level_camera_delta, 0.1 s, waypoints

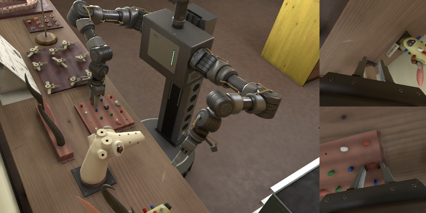R -197 1123 1181, -11 99 -8, -54 0 84, 42. L 195 958 717, -43 86 -28, -36 -45 -82, 34. Base. Camera 1162, 9 68 72, 99 -13 0

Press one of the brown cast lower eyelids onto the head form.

R500498500499500501489 L501501500500500500501 B500500500
